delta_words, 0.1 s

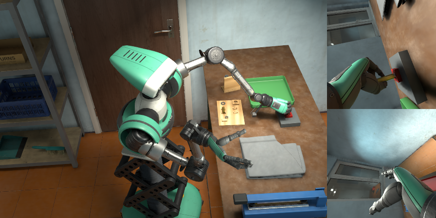R 192 1009 892, 98 -17 -3, 4 39 -92, 96, tips 15 -12 123, 21 106 124, 4 106 125, -13 107 122, -28 104 102. L 567 1487 1583, 69 51 51, -60 1 80, 4, tips 16 -32 124, 16 -58 126, 7 -45 63, -10 -43 56, -22 -42 51. Base. Camera 1574, -7 67 74, 100 10 0

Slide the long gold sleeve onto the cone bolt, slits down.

R right 0t500500500 L right 0 open 31t499529502i498471502m500500504r500502504l501501503 B500500500
